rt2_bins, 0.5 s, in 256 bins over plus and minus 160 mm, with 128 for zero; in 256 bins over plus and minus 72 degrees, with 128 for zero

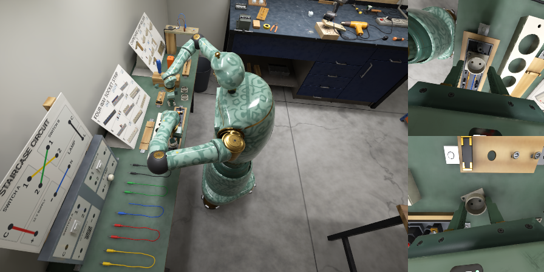R 466 -251 18, 0 -1 -100, 24 -97 1, 40. L 396 93 66, 0 0 -100, 100 1 0, 52. Base. Camera 219 722 1085, 0 -56 -83, -99 -8 6

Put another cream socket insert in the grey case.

0 123 144 155 128 128 140 185 128 193 142 128 128 128 135 128 128 128
